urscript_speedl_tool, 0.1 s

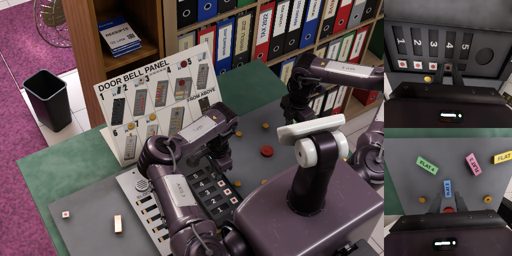R 342 1359 1136, 0 100 1, 58 1 -82, 33. L 76 1393 971, 0 100 0, -51 0 86, 19. Base. Camera 1441, 0 77 64, 100 0 0

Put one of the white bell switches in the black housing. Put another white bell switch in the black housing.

speedl(in_tool([0.000, 0.000, 0.000, 0.00, 0.00, 0.00]), a=5) # right
rq_move(179) # right
speedl(in_tool([0.000, 0.000, 0.000, 0.00, 0.00, 0.00]), a=5) # left
rq_move(255) # left
set_base([0.000, 0.000, 0.00])
